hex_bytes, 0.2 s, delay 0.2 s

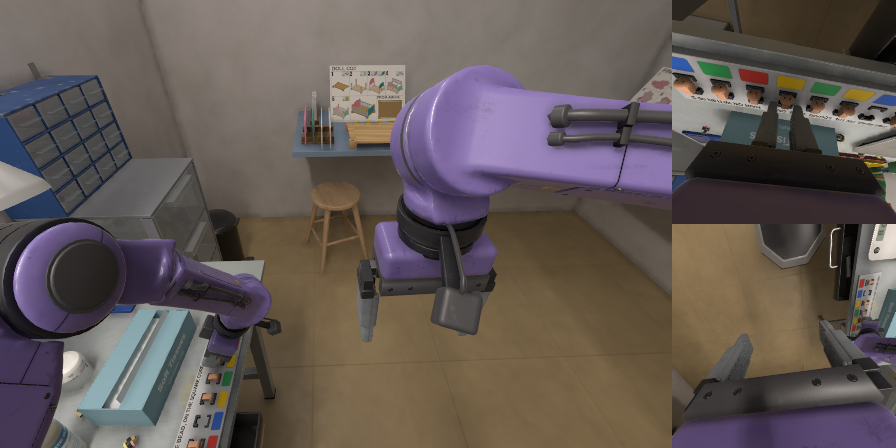R 85 293 211, 0 100 0, -100 0 -7, 94. L -265 633 370, -49 87 -1, 2 0 -100, 20. Base. Camera 669, 0 60 80, 100 0 0

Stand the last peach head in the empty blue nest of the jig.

8008008008008008000007A6802770800800800C8A800800800
